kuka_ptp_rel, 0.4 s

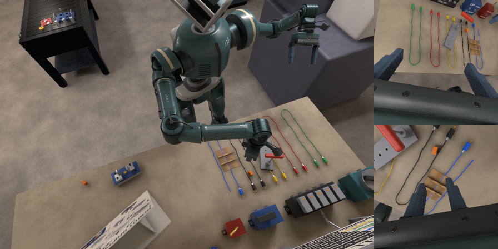R joints 93 27 -91 84 -90 90 26, 525 -113 194, 6 -1 -100, 52 -85 4, 35. L joints -11 60 53 133 -80 91 10, 343 339 321, 58 -45 -68, -42 -88 23, 110. Torso joints 487. Base. Camera 667 -466 1025, -45 22 -87, 56 83 -7

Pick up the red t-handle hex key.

R: PTP_REL {A1 -1.77, A2 -18.93, A3 0.13, A4 -25.89, A5 0.84, A6 -0.09, A7 -20.65}
R: GRIP(37.1)
L: PTP_REL {A1 0.04, A2 0.02, A3 0.04, A4 0.03, A5 0.04, A6 0.04, A7 0.06}
